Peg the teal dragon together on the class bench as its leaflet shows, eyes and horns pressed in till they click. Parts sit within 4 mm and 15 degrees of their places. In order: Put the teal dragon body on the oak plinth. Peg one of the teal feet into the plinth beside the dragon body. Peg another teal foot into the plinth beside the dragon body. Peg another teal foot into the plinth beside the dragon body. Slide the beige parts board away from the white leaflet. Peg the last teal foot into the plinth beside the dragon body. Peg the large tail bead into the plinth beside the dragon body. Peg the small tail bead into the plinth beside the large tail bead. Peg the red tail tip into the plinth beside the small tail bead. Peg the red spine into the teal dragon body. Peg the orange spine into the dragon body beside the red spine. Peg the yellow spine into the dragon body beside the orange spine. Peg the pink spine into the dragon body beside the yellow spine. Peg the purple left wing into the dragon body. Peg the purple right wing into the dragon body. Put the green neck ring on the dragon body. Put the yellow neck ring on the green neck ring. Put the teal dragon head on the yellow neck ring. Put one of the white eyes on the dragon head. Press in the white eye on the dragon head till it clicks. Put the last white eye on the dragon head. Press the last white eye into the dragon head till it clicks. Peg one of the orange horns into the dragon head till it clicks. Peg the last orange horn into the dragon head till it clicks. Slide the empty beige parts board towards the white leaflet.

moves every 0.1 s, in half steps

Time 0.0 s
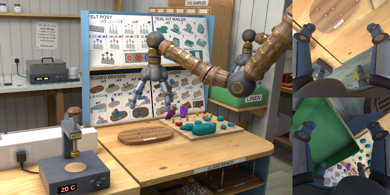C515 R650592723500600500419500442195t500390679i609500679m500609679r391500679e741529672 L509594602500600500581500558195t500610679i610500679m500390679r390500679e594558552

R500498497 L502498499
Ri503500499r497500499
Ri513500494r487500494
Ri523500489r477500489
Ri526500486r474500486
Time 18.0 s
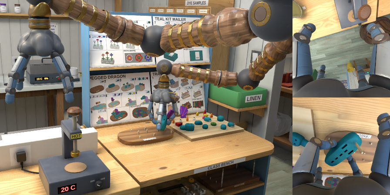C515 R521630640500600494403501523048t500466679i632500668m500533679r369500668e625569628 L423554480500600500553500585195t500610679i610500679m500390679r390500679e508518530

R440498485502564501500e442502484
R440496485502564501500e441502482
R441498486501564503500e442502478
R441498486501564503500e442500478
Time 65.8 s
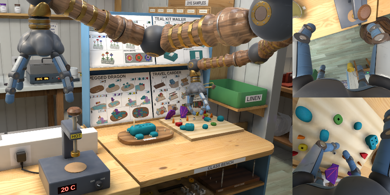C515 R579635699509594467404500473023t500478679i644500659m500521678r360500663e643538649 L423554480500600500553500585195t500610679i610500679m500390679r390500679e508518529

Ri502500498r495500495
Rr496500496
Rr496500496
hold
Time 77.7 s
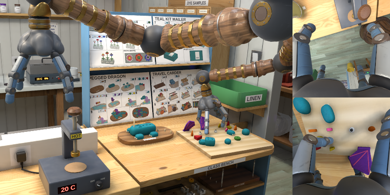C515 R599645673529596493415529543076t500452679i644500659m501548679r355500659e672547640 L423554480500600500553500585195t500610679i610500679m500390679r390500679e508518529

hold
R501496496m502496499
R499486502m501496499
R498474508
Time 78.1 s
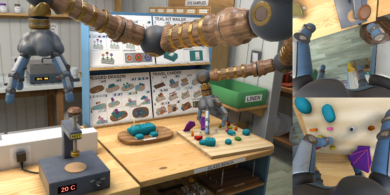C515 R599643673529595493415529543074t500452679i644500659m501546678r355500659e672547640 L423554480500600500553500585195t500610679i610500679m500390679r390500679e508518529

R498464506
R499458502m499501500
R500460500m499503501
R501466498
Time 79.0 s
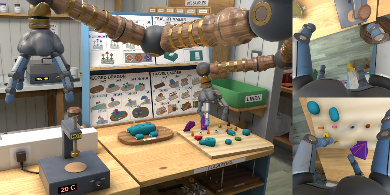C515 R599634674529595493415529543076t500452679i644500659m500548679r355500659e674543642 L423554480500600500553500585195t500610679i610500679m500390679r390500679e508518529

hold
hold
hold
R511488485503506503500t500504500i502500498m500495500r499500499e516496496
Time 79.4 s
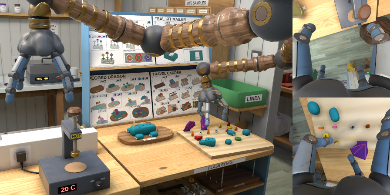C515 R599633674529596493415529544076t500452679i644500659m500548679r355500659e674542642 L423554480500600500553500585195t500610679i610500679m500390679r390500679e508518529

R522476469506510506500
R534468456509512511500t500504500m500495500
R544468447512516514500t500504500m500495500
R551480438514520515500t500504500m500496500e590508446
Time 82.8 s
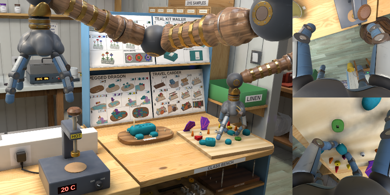C515 R618644650507599508425500566041t500471680i646500657m500531680r357500661e706529631 L423554480500600500553500585195t500610679i610500679m500390679r390500679e508518529

Rt500502499i497500503m500496498r498500498
Rt500502498i494500505r500500499
Rt500504498m500494498r501500500
R501494498i497500503m500496499
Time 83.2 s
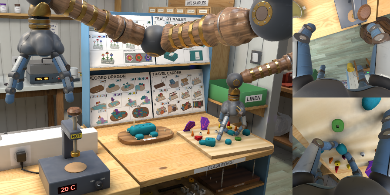C515 R618644650507599508425500566039t500471679i641500662m500530679r362500664e706529631 L423554480500600500553500585195t500610679i610500679m500390679r390500679e508518529

R499476497t500504499i496500503r498500498
R492456498
R475438499500506500500i498500502m500496498
R456428499500514500500i499500501
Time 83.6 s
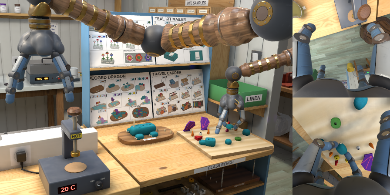C515 R614633650507599507427500569038t500472679i639500664m500530679r364500666e706525632 L423554480500600500553500585195t500610679i610500679m500390679r390500679e507518529

R437428499500526500500e456494534
R425434500500538500500i501500499e439506540
R412452500500542500500
R402472499500544500500i500500499m500496499r496500496
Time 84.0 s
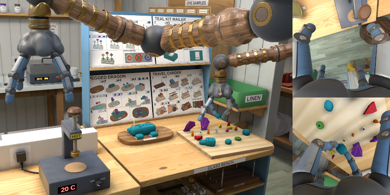C515 R600621651509599506446500584038t500472679i639500664m500529679r364500666e695527639 L423554480500600500553500585195t500610679i610500679m500390679r390500679e507518529

R396488499500544500500
R396496499500542500500i498500501e392538531
R396498497500542500500e392534525
R396498499502542501500e394534517
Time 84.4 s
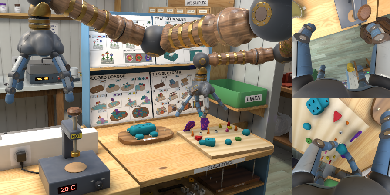C515 R573620651511599501481501598037t500472679i637500664m500529679r365500667e672535646 L423554480500600500553500585195t500610679i610500679m500390679r390500679e508518530

R396498499502542501500e393530513
R398498500502542501500e395524509
R398498500501542503500e396522504
R396498499501542503500e396518499
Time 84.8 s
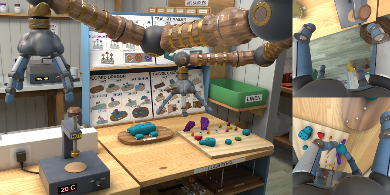C515 R550620651511599497515501599037t500472679i637500665m500529679r365500667e650541648 L423554480500600500553500585195t500610679i610500679m500390679r390500679e508518530

R398496500501542503500e397514495
R398496500503542503500e396510491
R398498500504542501500e395504488
R398498500502542501500e394500484
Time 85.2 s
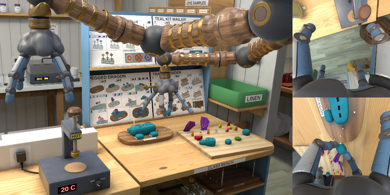C515 R527620652510599494547501589037t500472679i637500665m500529679r365500667e627543646 L423554480500600500553500585195t500610679i610500679m500390679r390500679e508518530

R398498500501542503500e397496481
R399500500503544503500e399492475
R405512502503542503500e401496469
R416530501503540503500e409502463
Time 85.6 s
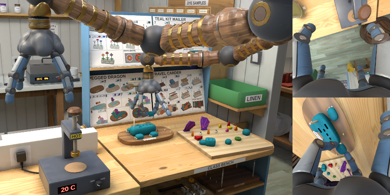C515 R505623652508599490573501568037t500472679i637500665m500529679r365500667e605542641 L423554480500600500553500585195t500610679i610500679m500390679r390500679e508518530

R449552501503528503500e437514466
R481562500503514503500e469522472
R500554500e485520481
R504538501503500503500
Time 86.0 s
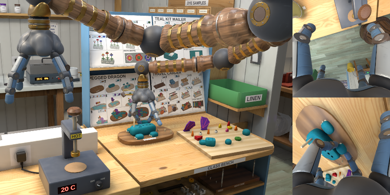C515 R500635652507599490580500560037t500472679i637500665m500529679r365500667e596545635 L423554480500600500553500585195t500610679i610500679m500390679r390500679e508518530

R504518499
hold
hold
R501498498
hold
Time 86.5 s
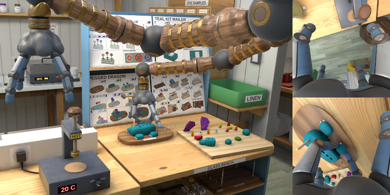C515 R500637652506599491580501560037t500472679i637500665m500529679r365500667e596547634 L423554480500600500553500585195t500610679i610500679m500390679r390500679e508518530

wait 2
R504502499502498501500
R504506499501494503500
R505506497
R505504497
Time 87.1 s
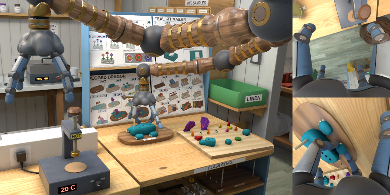C515 R500638652505600492578501562037t500472679i637500665m500529679r365500667e597547634 L423554480500600500553500585195t500610679i610500679m500390679r390500679e508518530

R503504497
R503504497
R501502496
hold
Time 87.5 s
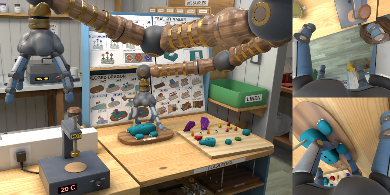C515 R501640652505600492578501562037t500472679i637500665m500529679r365500667e598548634 L423554480500600500553500585195t500610679i610500679m500390679r390500679e508518530

hold
hold
hold
R501504498
R501508498
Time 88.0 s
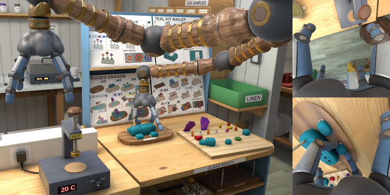C515 R501640652505600492578501562037t500473679i637500665m500529679r365500667e597548634 L423554480500600500553500585195t500610679i610500679m500390679r390500679e508518530

R501508496
R501506496
hold
hold
hold
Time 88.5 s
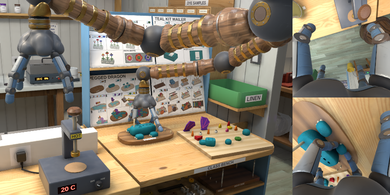C515 R501642652505600492578501562036t500473679i637500665m500529679r365500667e597549633 L423554480500600500553500585195t500610679i610500679m500390679r390500679e508518530

Rt500501500m500498499r497500498
R501500498t500499500m500499500r499500500
Rm500501500
Rt500498500m500502500
Rt500497500m501503500r502500501
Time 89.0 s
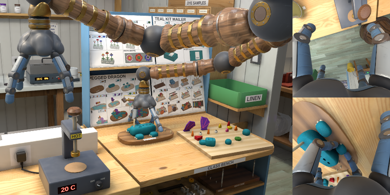C515 R500642652505600492578501562038t500472679i637500665m499530679r365500667e597549633 L423554480500600500553500585195t500610679i610500679m500390679r390500679e508518530

Rt500496500m501503500r503500502
Rt500493500i504500497m501506500r496500497
R503494497t500497500i505500496m500502500r493500495
R503474497t500496500i507500495m500504500r490500493
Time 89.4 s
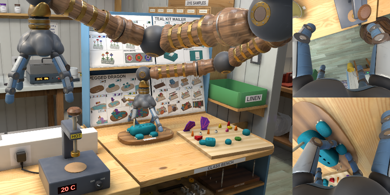C515 R500642652505600492578501562049t500466679i639500663m500534679r363500665e597549633 L423554480500600500553500585195t500610679i610500679m500390679r390500679e508518530

R503450499i505500496m500502500r492500494
R503428499i504500497r495500495e498468518
R509418497r497500497e505464525
R543432497500496500500
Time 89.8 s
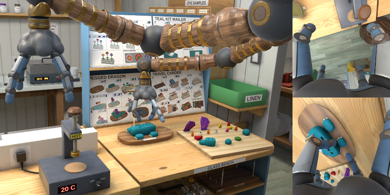C515 R501628652505600492578501562053t500464679i645500658m500536679r356500659e601544638 L423554480500600500553500585195t500610679i610500679m500390679r390500679e508518530

R580456498502494501500
R603480498502494501500r499500499
R609494498500494500500e600518514
R609500498499494502500e600516510
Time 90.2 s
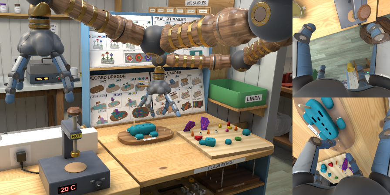C515 R521622652503600495575501566053t500464679i646500658m500536679r354500658e623547643 L423554480500600500553500585195t500610679i610500679m500390679r390500679e508518530

R608500496502494501500i500500499e600516502
R608500496502494501500e597514497
R608500496500494500500i501500499e597512492
R608500496500494500500e596510488
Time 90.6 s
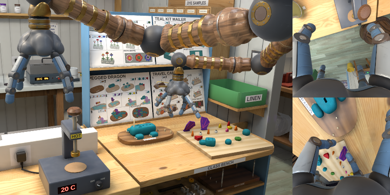C515 R545622652501600497572501569053t500464679i645500657m500536679r354500657e649551642 L423554480500600500553500585195t500610679i610500679m500390679r390500679e508518530

R608500496500492500500e597504484
R610500496502494501500e597502478
R610500496502494501500e596498473
R608500496500494500500e595494471
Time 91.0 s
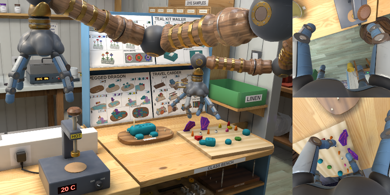C515 R566622652499600499569501573053t500464679i646500657m500536679r354500657e673552637 L423554480500600500553500585195t500610679i610500679m500390679r390500679e508518530

R607500498500494500500e594492466
R607500498502494501500e594488460
R607498498502494501500e593484456
R608498496502494501500e590480453
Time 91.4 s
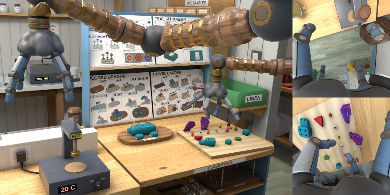C515 R589622652498600501565501576053t500464679i646500657m500536679r354500657e696549627 L423554480500600500553500585195t500610679i610500679m500390679r390500679e507518529

R604500495502494501500e585458461
R587498497500494500500e569432486
R566498497500496500500e550410509
R555498498500498500500e537390524
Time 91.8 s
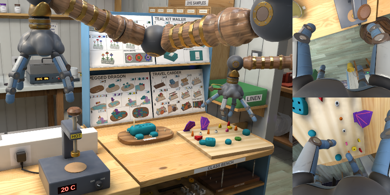C515 R610622652496600502561500579053t500464679i646500657m500536679r354500657e713535622 L423554480500600500553500585195t500610679i610500679m500390679r390500679e507518529

R557500499500498500500e529376528
R566506497499496502500e525370522
R572508497501496503500e519376514
R572516497501496503500e512396508
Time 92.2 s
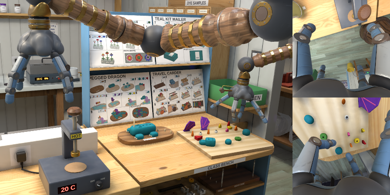C515 R626624652496600503559500581053t500464679i646500657m500536679r354500657e720507625 L423554480500600500553500585195t500610679i610500679m500390679r390500679e507518529

R566532497501496503500e505434504
R553540498501496503500e493462508
R536536499e487472515
R520522498e485482516
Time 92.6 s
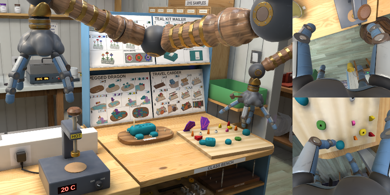C515 R637632652494600504557500582053t500464679i646500657m500536679r354500657e720496626 L423554480500600500553500585195t500610679i610500679m500390679r390500679e507518529

R508508496e488494511
hold
hold
hold
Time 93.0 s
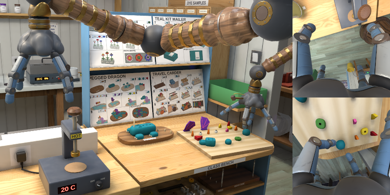C515 R638634652494600504557500582053t500464679i646500657m500536679r354500657e719495627 L423554480500600500553500585195t500610679i610500679m500390679r390500679e507518529

hold
hold
hold
R503512497500498500500
R503526497
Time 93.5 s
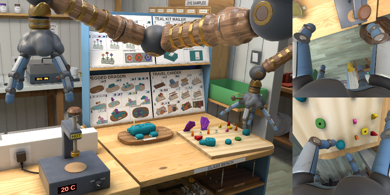C515 R638634652494600504557500582053t500464679i646500657m500536679r354500657e719496627 L423554480500600500553500585195t500610679i610500679m500390679r390500679e507518529

R503534497500498500500
R501536496t500502500m500496500
R501530496t500504500m500494500
R499520496t500504500e492518506
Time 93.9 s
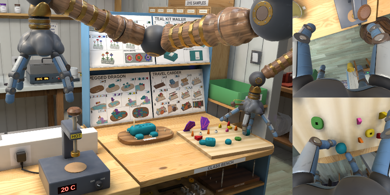C515 R639643651494600503556501583049t500466679i646500657m500534679r354500657e718503628 L423554480500600500553500585195t500610679i610500679m500390679r390500679e507518529

R501508498t500504500m500494499e491506508
Rt500504500m500494499
R501498496t500504500m500495500
Rt500504500m500495500
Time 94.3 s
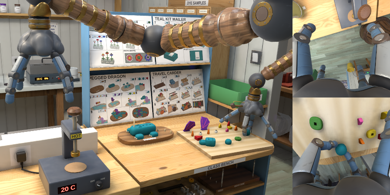C515 R639644651494600504556500583038t500470679i646500657m500528679r354500657e718503628 L423554480500600500553500585195t500610679i610500679m500390679r390500679e507518529

Rt500501499m500499499
Rt500501499i496500503m500497498r504500503
Ri494500505r505500505
Rt500503500i493500506m500496499r505500504
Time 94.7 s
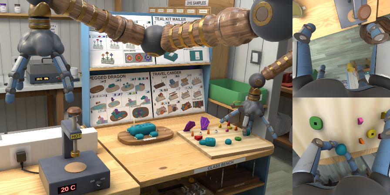C515 R639644651494600504556500583036t500471678i643500660m500527678r357500660e718503628 L423554480500600500553500585195t500610679i610500679m500390679r390500679e507518529

R499494497r505500504
R495478496500498500500t500503499i496500503
R487458496500496500500i497500502r503500502
R463446497502484501500
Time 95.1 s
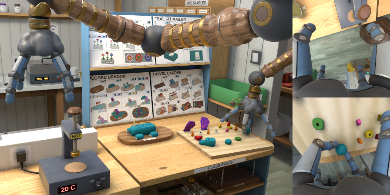C515 R637639651494600504555500584035t500472679i637500664m500527679r362500663e718500628 L423554480500600500553500585195t500610679i610500679m500390679r390500679e507518529

R436442497500472500500e453456544
R421440497500468500500e435452555 Le500500500
R413442496500464500500
R408450494500462500500
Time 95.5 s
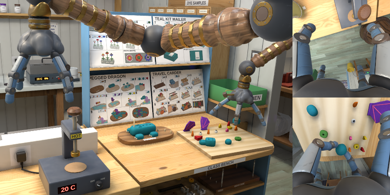C515 R621627651493600503533500595035t500472678i637500665m500526679r363500664e706490638 L423554480500600500553500585195t500610679i610500679m500390679r390500679e507518529

R403458495500462500500
R399474494500464500500e406488553
R397486495500464500500
R395494495500462500500
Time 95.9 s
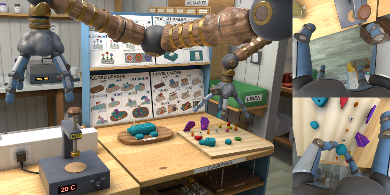C515 R598621650493600501504500600034t500472678i637500665m500526679r363500664e686487649 L423554480500600500553500585195t500610679i610500679m500390679r390500679e508518529

R395498495500464500500
R395498495499464502500e396512533
R395496493499462502500
R395496493500462500500
